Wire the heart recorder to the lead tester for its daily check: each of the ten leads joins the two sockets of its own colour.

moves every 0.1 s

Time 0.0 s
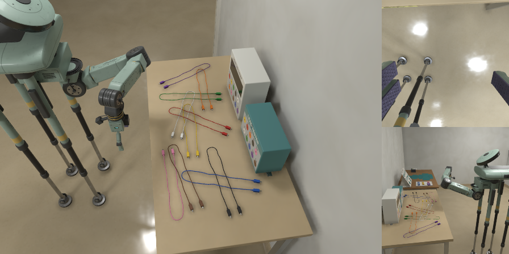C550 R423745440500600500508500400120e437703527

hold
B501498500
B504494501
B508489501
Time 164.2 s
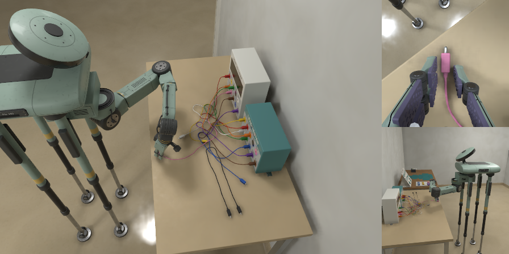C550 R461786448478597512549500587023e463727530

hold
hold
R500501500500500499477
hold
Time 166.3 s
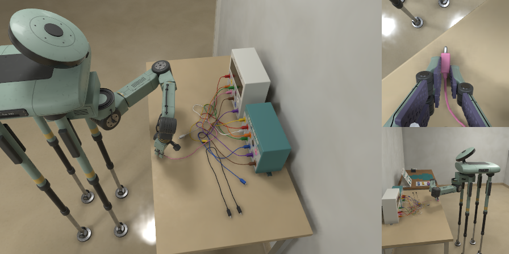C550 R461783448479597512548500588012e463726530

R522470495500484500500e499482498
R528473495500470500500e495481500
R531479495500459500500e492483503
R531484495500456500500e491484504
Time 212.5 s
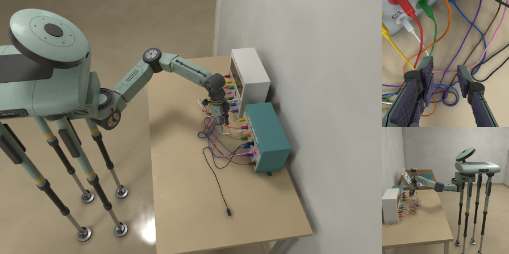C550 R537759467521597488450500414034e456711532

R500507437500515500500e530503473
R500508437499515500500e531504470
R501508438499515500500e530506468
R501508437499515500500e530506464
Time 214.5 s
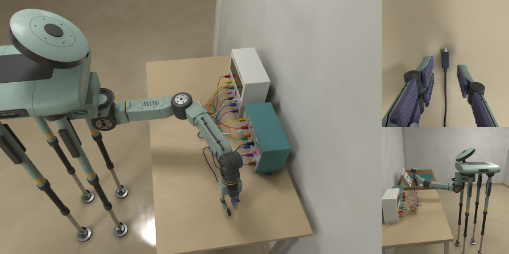C550 R538777376506597477403500476034e490724468

R500519500500499500494
R501521500
R501516500500500500489e500504501
R500511500e500503501
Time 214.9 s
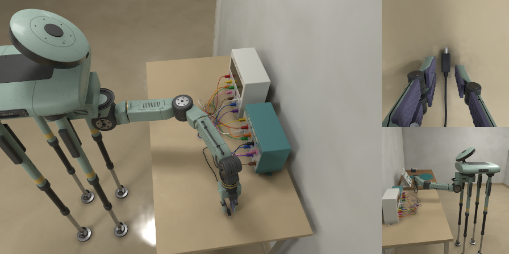C550 R538785376506597477403500475024e490728469

R500507500e500503501
hold
hold
hold
R500501500500500500477
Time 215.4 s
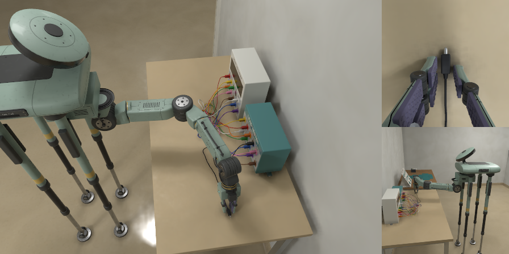C550 R538787376506597477403500476023e490728469

hold
hold
hold
hold
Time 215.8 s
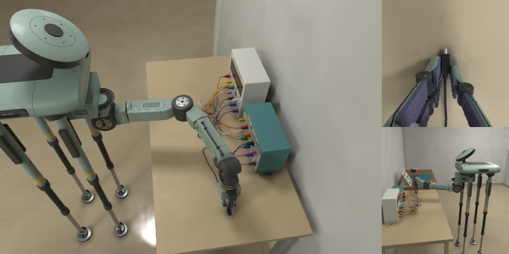C550 R538787376506597477403500476013e490728469

R500501500
hold
hold
hold
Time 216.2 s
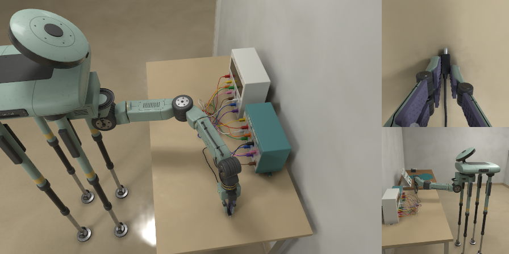C550 R538787376506597477403500476012e490728469

hold
R499492501500498500500
R499483504500496500500
R498475516500491500500
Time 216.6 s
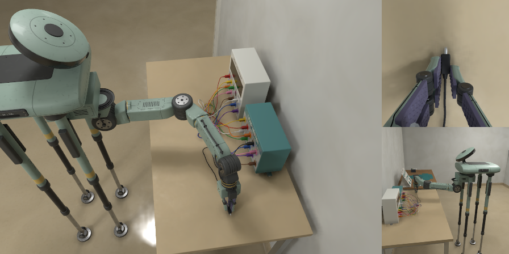C550 R538782377507597477404500472012e490727470

R496472530500486500500e495479529
R495473544500483500500e491478543
R495476552500482501500e488482547
R495480558500481501500e484483550
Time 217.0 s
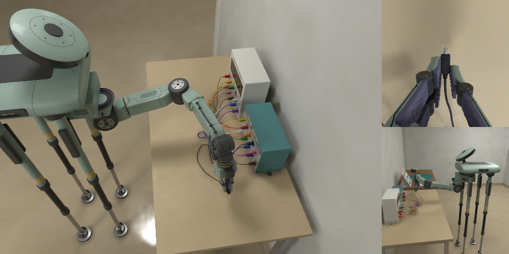C550 R536771396513597479414500448012e486719486

R495483558500482501500e481485548
R496485558500483501500e479487545
R497486561501482501500e476487544
R497487559501483501500e475490541
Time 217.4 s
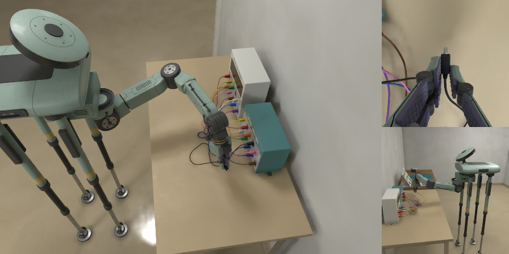C550 R534765421518597483431500428012e477713506

R497488560500483501500e472490540
R497490561500483501500e470491538
R498490561500483500500e469493535
R498492559501484500500e470495531
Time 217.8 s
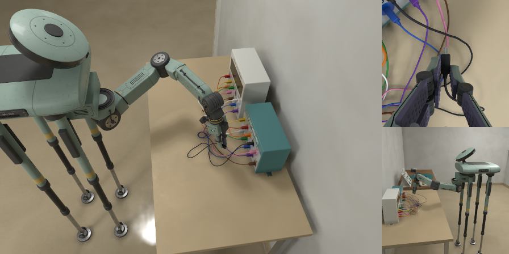C550 R533761447521597487450500413012e465709523

R499492561501484501500e470495528
R500492562500484501500e470496526
R500493560500484500500e471498523
R501495561501484500500e471497520
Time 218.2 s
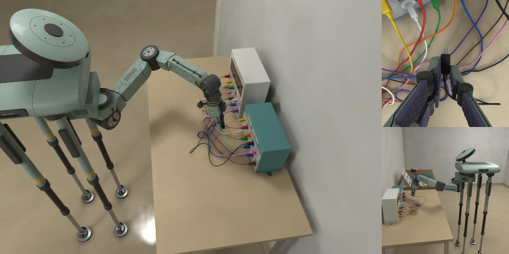C550 R533758473523597493472499404012e452708534

R502496560501485500500e474498517
R503496561501485500500e476499515
R503497561500485500500e478500513
R505499560500485500500e482501510
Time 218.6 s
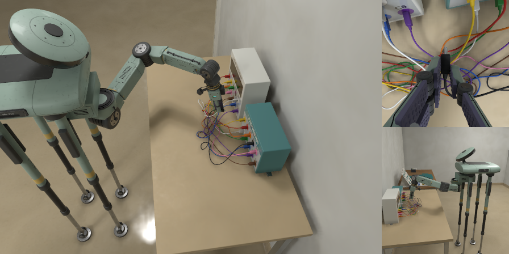C550 R535756499524597498494499400012e441708541

R507501561500486500500e488502507
R511503558501487500500e493504505
R514506556501488500500e500505502
R518511546501492500500
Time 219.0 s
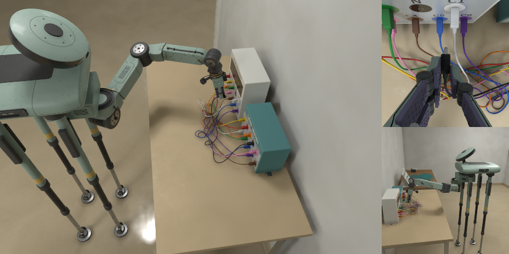C550 R540758524523597503513500401012e438709544

R522514535
R520512517
R517508506
R510504500
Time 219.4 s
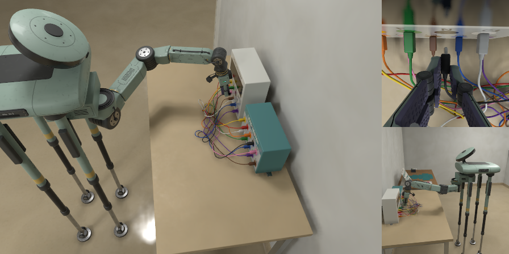C550 R547762531523597503514500401012e444714542

hold
hold
hold
R506500500
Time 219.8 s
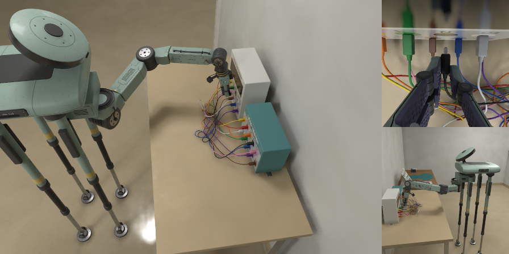C550 R548762531524597503514500401012e444714542

R511500501
R512500501
R509500501
R507500501
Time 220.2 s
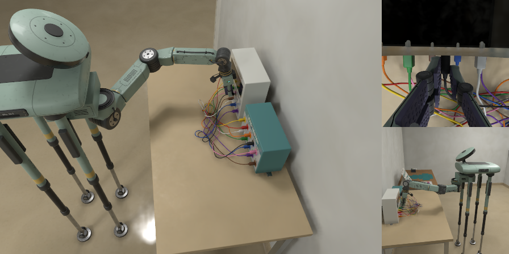C550 R552762531523597504514500401012e449715539

R508500501
R512500501e509498493
R515501501
R515501501
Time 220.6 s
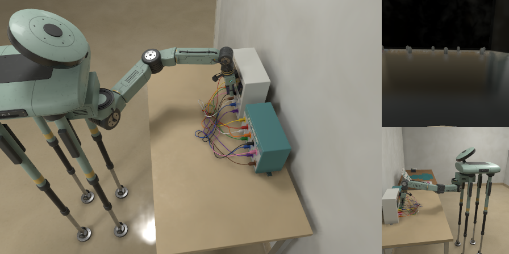C550 R554762532521598503514500401012e452715537

R512501501
hold
hold
R505501500
R501501499
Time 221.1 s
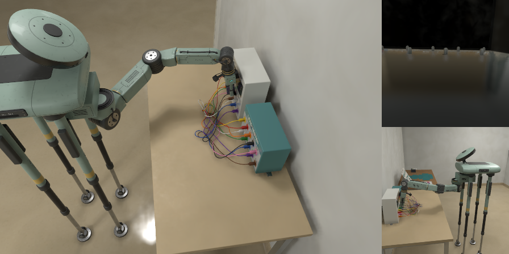C550 R554762532521598503514500401012e452715536

R499501499
hold
hold
R500500499500500500510
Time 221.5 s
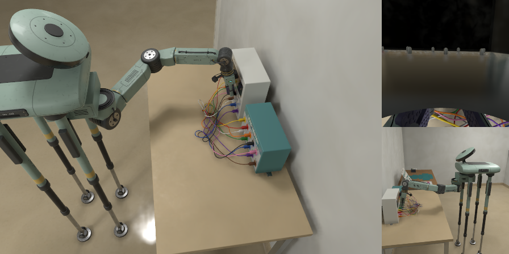C550 R554762531523597504514500401012e451715538

R500500499500500500509
hold
hold
R500499500499500500513
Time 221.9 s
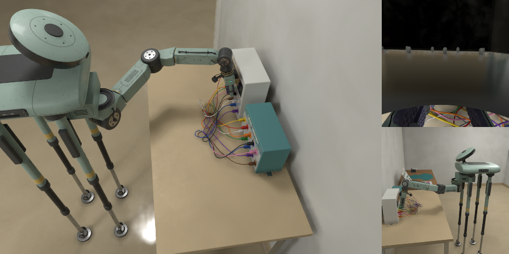C550 R554762531523597504514500401021e451715538

R499494500
R496488499
R484482498
R472481497500500500539e473486512
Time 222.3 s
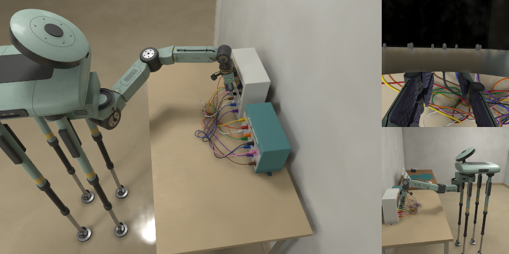C550 R551758531523597503514500401034e448713539

R463479496e465483514
R458477495500500500500e462483514
R457477494e462486512
R458478494
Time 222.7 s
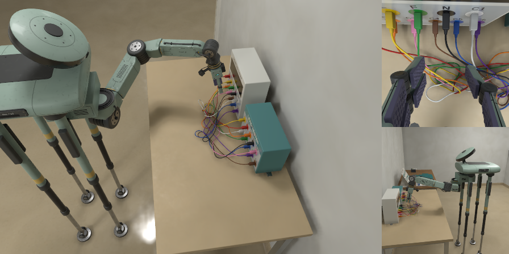C550 R535748529524597504514500401061e433706545

R462480495e471500510
R468482496e478505509
R478488498
R485492498
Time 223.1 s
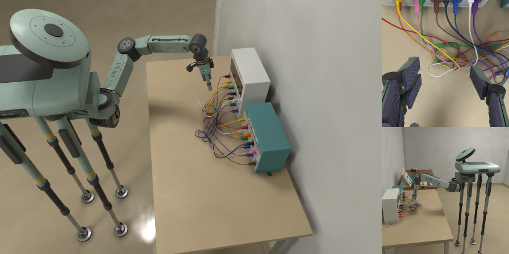C550 R521741527524597504515500401070e422706548

R493496498
R498498500500500500500
hold
hold
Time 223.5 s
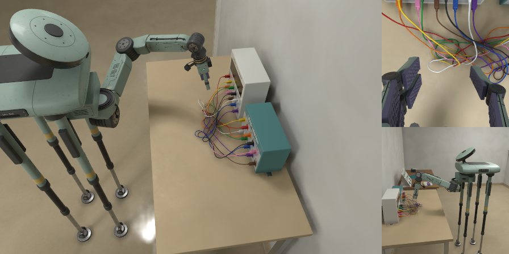C550 R519740527524597503514500401070e421705548

hold
hold
hold
hold
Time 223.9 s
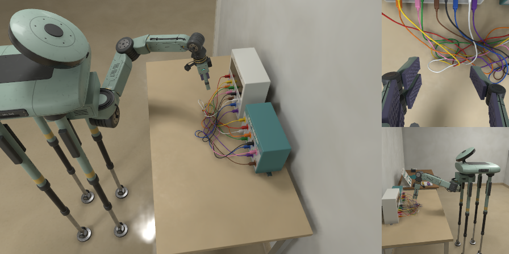C550 R519740527524597503514500401070e421705548

hold
hold
hold
hold
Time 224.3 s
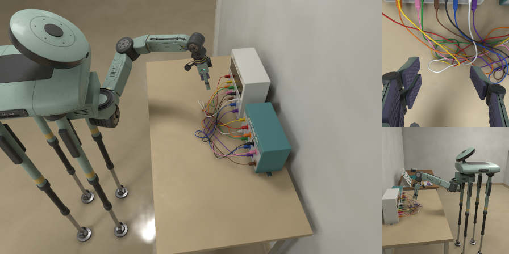C550 R519740527524597503514500401070e421705548

done
